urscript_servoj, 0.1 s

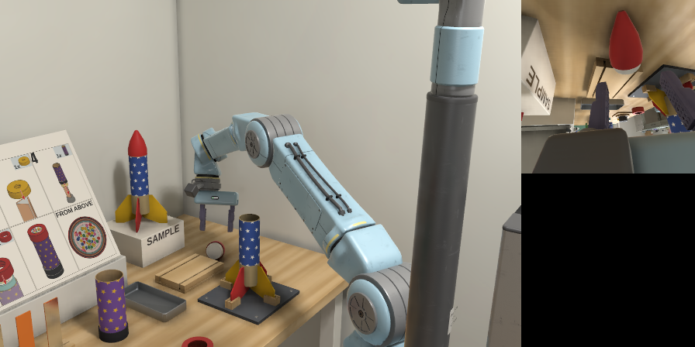R joints 24 57 -2 56 -18 102 1, 640 -226 83, -17 31 -94, -88 -48 0, 57. Torso joints 455. Camera -258 825 660, 54 -78 -30, -82 -57 1
servoj([0.4244, 0.9991, -0.0310, 0.9720, -0.3104, 1.7723, 0.0138])
rq_move(53)
set_torso([0.455])

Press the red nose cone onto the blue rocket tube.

servoj([0.4239, 1.0007, -0.0305, 0.9843, -0.3020, 1.7535, 0.0184])
